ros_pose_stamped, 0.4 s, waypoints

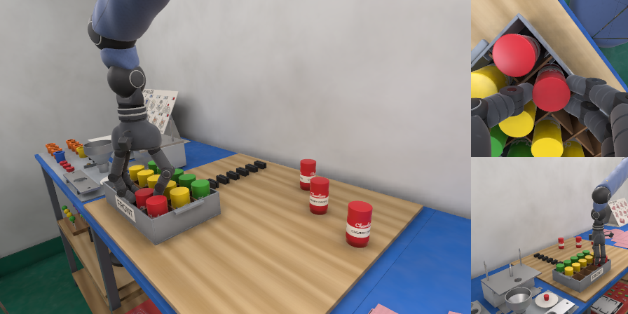R 505 18 101, 0 0 -100, -82 57 0, 36, tips 0 -30 176, 15 29 178, -15 28 178. Base. Camera 373 -635 388, 49 81 -32, 85 -53 -5
pose: {position: {x: 0.5045, y: 0.0183, z: 0.1013}, orientation: {x: 0.463, y: -0.886, z: 0.000, w: 0.002}}
gripper: {position: 0.0360}
thumb: {thumb_x: 0.0000, thumb_y: -0.0298, thumb_z: 0.1761}
index: {index_x: 0.0152, index_y: 0.0292, index_z: 0.1778}
middle: {middle_x: -0.0152, middle_y: 0.0282, middle_z: 0.1778}
base: {forward: 0.0000, left: 0.0000, turn_left: 0.000}

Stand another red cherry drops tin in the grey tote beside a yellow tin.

pose: {position: {x: 0.5047, y: 0.0184, z: 0.0991}, orientation: {x: 0.463, y: -0.886, z: 0.000, w: 0.001}}
gripper: {position: 0.0413}
thumb: {thumb_x: 0.0000, thumb_y: -0.0320, thumb_z: 0.1761}
index: {index_x: 0.0152, index_y: 0.0325, index_z: 0.1778}
middle: {middle_x: -0.0152, middle_y: 0.0313, middle_z: 0.1778}
